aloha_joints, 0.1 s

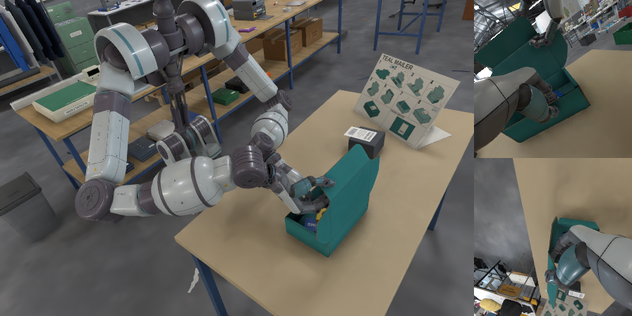R joints 50 44 -43 104 71 -60 161, 742 -104 1054, 53 84 -13, -4 -13 -99, 34, tips 24 34 152, 29 86 153, 6 89 153. L joints 34 23 -59 112 -16 -75 62, 603 -48 866, 34 -2 -94, -94 5 -34, 0, tips 22 -48 153, 33 -65 155, 6 -66 154. Torso joints 556. Base. Camera 1049 -662 1673, -61 52 -60, 73 67 -17
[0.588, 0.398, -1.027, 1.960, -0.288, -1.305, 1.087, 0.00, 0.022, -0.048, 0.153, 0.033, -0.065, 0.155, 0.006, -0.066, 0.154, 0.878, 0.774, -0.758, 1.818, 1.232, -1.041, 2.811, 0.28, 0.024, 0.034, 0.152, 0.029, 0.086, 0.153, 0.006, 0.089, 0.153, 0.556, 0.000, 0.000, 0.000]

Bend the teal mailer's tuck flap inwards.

[0.589, 0.397, -1.027, 1.961, -0.291, -1.306, 1.087, 0.00, 0.024, -0.074, 0.142, 0.029, -0.048, 0.148, 0.007, -0.057, 0.149, 0.807, 0.794, -0.746, 1.851, 1.150, -0.897, 2.716, 0.28, 0.022, 0.032, 0.152, 0.030, 0.086, 0.153, 0.006, 0.089, 0.153, 0.556, 0.000, 0.000, 0.000]
